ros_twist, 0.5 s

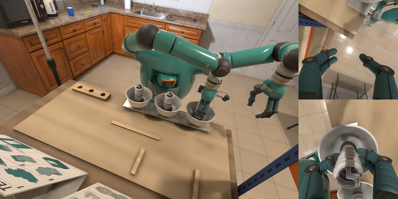R 328 219 989, 0 0 -100, 98 -18 0, 43, tips 0 -31 145, 12 30 146, -12 29 146. L 315 435 1065, -1 0 -100, -94 -34 1, 55, tips 0 36 146, 12 -36 147, -12 -36 146. Base. Camera 878 64 1462, -74 -14 -65, -26 96 9

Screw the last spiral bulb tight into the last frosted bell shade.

right_twist: {linear: {x: 0.000, y: -0.003, z: 0.001}, angular: {x: 0.00, y: 0.00, z: 2.23}}
right_gripper: {position: 0.045}
right_thumb: {thumb_x: 0.000, thumb_y: 0.000, thumb_z: 0.000}
right_index: {index_x: 0.000, index_y: 0.000, index_z: 0.000}
right_middle: {middle_x: 0.000, middle_y: 0.000, middle_z: 0.000}
left_twist: {linear: {x: 0.000, y: 0.000, z: 0.000}, angular: {x: 0.00, y: 0.00, z: 0.00}}
left_gripper: {position: 0.055}
left_thumb: {thumb_x: 0.000, thumb_y: 0.000, thumb_z: 0.000}
left_index: {index_x: 0.000, index_y: 0.000, index_z: 0.000}
left_middle: {middle_x: 0.000, middle_y: 0.000, middle_z: 0.000}
cmd_vel: {linear: {x: 0.000, y: 0.000}, angular: {z: 0.000}}
